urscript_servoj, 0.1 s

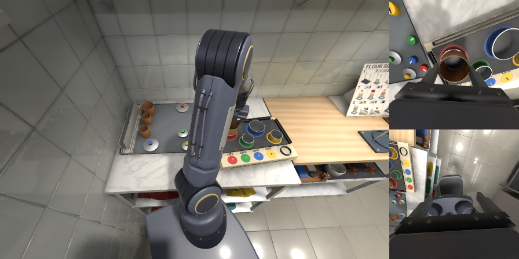R joints -33 16 10 68 -18 109 39, 369 -79 463, 0 0 -100, 0 -100 0, 110. L joints 4 17 -39 106 -6 48 16, 346 457 130, 0 0 -100, 79 -61 0, 72. Torso joints 530. Base. Head 68 52. Camera 0 71 717, 23 57 -79, 93 -37 0
servoj([-0.5718, 0.2795, 0.1817, 1.1881, -0.3213, 1.9087, 0.6806]) # right
rq_move(0) # right
servoj([0.0650, 0.2970, -0.6791, 1.8435, -0.1064, 0.8383, 0.2750]) # left
rq_move(88) # left
set_torso([0.530])
set_base([0.000, 0.000, 0.0000])
set_head([1.1864, 0.9089])

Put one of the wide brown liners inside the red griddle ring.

servoj([0.0761, 0.3091, -0.6752, 1.8499, -0.0983, 0.8191, 0.2669]) # left
rq_move(94) # left
set_base([0.000, 0.000, -0.0002])
set_head([1.1842, 0.9082])
